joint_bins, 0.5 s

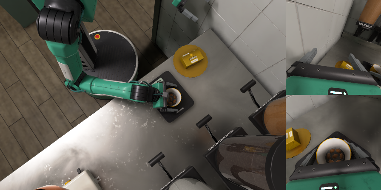R joints -8 12 17 124 -150 68 -16, 531 -369 41, 78 12 -61, 15 -99 0, 110. L joints 31 24 -51 126 -5 -62 -132, 586 11 208, 88 -41 -24, -40 -91 6, 110. Torso joints 737. Camera 404 -586 1072, -2 20 -98, 99 13 0

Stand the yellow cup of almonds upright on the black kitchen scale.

124 139 142 160 142 156 142 255 128 128 128 128 128 128 128 255 128
